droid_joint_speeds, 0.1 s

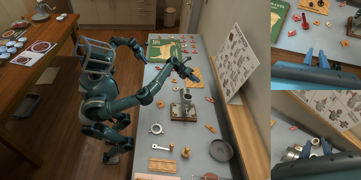R joints 111 2 -93 54 -124 83 16, 691 -59 318, 76 -29 -58, 24 -70 67, 34. L joints 105 79 -72 131 -87 92 46, 388 291 230, 49 -7 -87, -13 -99 0, 21. Torso joints 309. Base. Camera 298 -867 1118, -1 69 -73, 100 -4 -5

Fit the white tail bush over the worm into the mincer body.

[0.00, -0.01, 0.00, -0.02, 0.00, 0.00, 0.00, 0.75, 0.00, 0.01, 0.00, 0.00, 0.00, -0.01, -0.01, 0.81, 0.000, -0.019, -0.162, 0.09]
